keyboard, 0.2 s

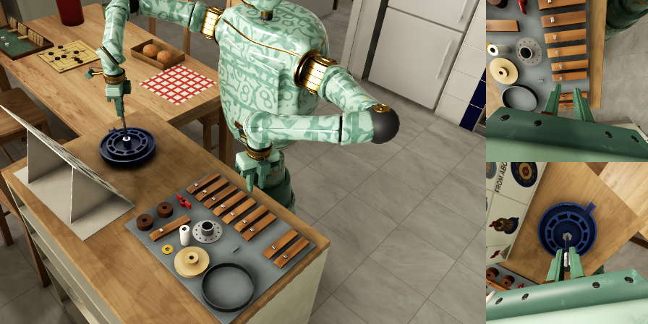R -386 857 1209, -1 100 0, -7 0 100, 11. L 68 852 863, 0 100 1, 90 0 43, 24. Base. Camera 1033, 2 66 75, 100 -4 0

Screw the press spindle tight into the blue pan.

R> a1 w1 x11
